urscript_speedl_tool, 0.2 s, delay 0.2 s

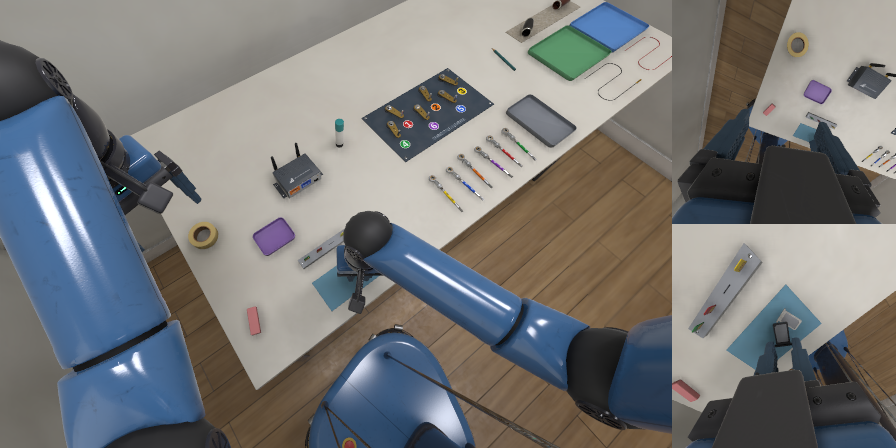R 40 645 172, -1 100 0, 100 1 2, 23. L -259 391 189, 0 100 0, 64 0 77, 94. Base. Camera 1491, -1 91 41, 100 1 0

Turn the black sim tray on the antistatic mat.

speedl(in_tool([0.086, 0.033, 0.002, 0.01, -0.01, 1.43]), a=5) # right
rq_move(199) # right
speedl(in_tool([0.000, 0.000, 0.000, 0.00, 0.00, 0.00]), a=5) # left
rq_move(0) # left
set_base([0.000, 0.000, 0.00])
